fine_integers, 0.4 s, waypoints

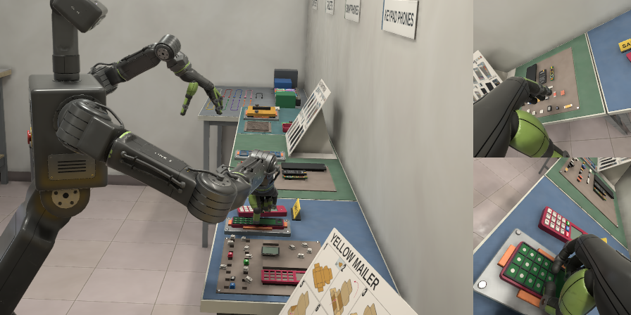R 508 -61 899, 3 0 -100, 38 92 1, 6, tips 18 32 107, 18 61 108, 6 45 62, -10 43 56, -22 41 51. L 448 305 1144, 0 0 -100, -100 0 0, 96, tips 15 12 123, 21 -106 124, 4 -106 125, -13 -107 122, -28 -104 102. Base. Camera -83 -1639 1505, 31 92 -24, 95 -31 3
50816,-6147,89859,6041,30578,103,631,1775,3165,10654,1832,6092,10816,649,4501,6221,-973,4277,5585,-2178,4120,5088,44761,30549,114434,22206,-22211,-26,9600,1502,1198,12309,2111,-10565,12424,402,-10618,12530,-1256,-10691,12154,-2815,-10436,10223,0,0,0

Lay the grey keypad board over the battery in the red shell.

50802,-6112,89656,6045,30588,95,926,1783,2862,10707,1851,6342,10814,652,4464,6242,-984,4300,5576,-2102,4043,5156,44769,30522,114435,22214,-22220,-23,9600,1500,1195,12310,2112,-10563,12425,402,-10616,12531,-1257,-10692,12153,-2816,-10435,10223,-6,1,1
